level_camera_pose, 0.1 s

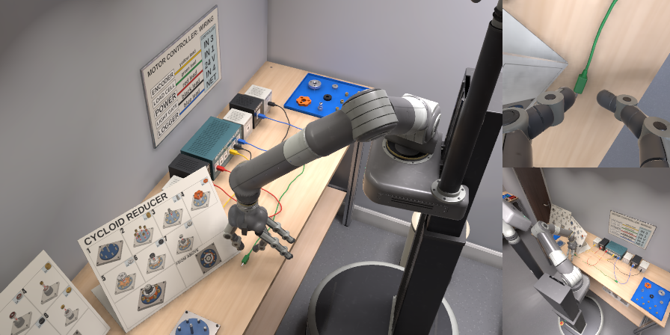R -23 1278 1049, 0 100 0, 99 0 -16, 24, tips 0 -25 176, 30 125 157, 0 23 178, -30 124 157. Camera 1346, -1 68 74, 100 1 0
R494819512500600500599500484024t500500500i500500500m500500500r500500500

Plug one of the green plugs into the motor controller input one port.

R494821512500600500599500488024t500499501
